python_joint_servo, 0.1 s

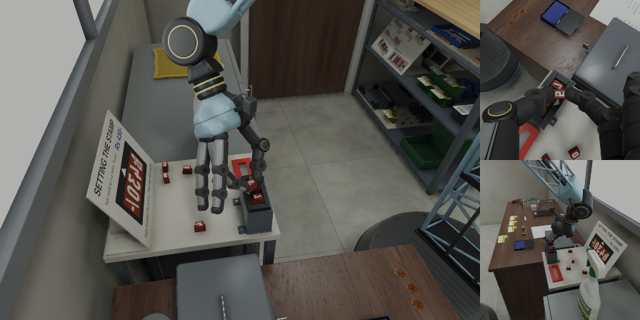R joints 35 58 17 82 15 66 -49, 729 -158 125, -16 57 -80, 95 30 3, 13, tips 0 -20 176, 30 102 174, 0 17 178, -30 100 175. Torso joints 603. Camera 931 253 598, -30 -67 -68, -91 41 -1
arm.servo_j([0.607, 1.009, 0.299, 1.427, 0.262, 1.149, -0.861])
arm.gripper.move(0.013)
arm.move_thumb(0.000, -0.020, 0.176)
arm.move_index(0.030, 0.102, 0.174)
arm.move_middle(0.000, 0.017, 0.178)
arm.move_ring(-0.030, 0.100, 0.175)
torso.move(0.603)

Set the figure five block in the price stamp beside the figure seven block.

arm.servo_j([0.636, 0.967, 0.306, 1.534, 0.354, 1.020, -0.792])
arm.gripper.move(0.000)
arm.move_thumb(0.000, -0.013, 0.173)
arm.move_index(0.030, 0.109, 0.170)
arm.move_middle(0.000, 0.005, 0.174)
